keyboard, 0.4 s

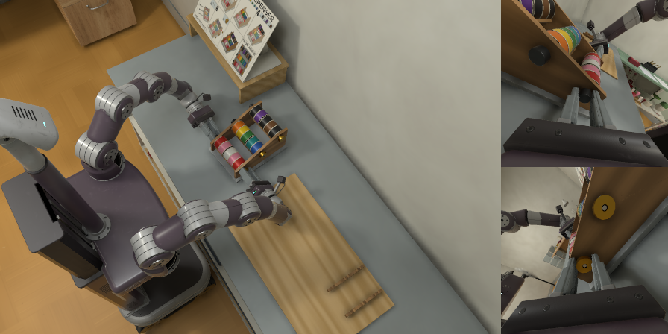R 20 1489 697, -56 13 82, 65 68 34, 29. L -102 1489 852, 59 30 -75, -68 -30 -66, 24. Base. Camera 1548, 2 90 43, 100 -2 0

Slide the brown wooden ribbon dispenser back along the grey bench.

R> d40 r1 w55 e1 x29 L> d43 w56 e1 x24
